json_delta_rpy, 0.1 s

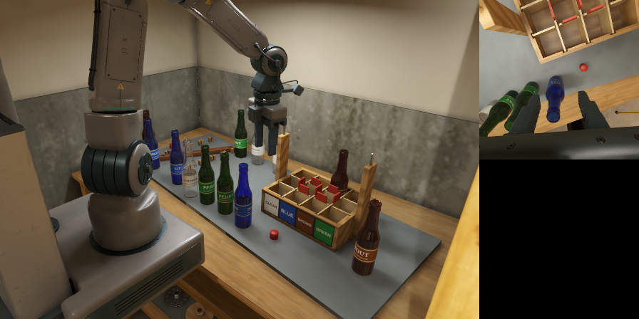R 425 -94 1105, 0 0 -100, -33 -94 0, 52. Base. Camera -243 -594 1477, 67 59 -44, 66 -75 0

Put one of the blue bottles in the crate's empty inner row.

{"arm": {"position": {"x": -9.9, "y": 7.3, "z": -2.1}}}
